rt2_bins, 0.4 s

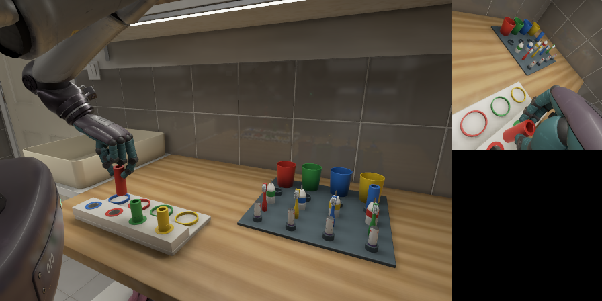R 250 360 141, 1 0 -100, 84 -54 1, 16, tips 15 30 124, 20 61 125, 4 61 126, -10 40 66, -21 39 59. Base. Camera 196 -241 351, 46 84 -29, 87 -49 -3

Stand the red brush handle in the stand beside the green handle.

0 120 131 112 128 128 128 252 128 128 128 128 128 128 128 128 128 128 128 128 128 128 128 128 128 128
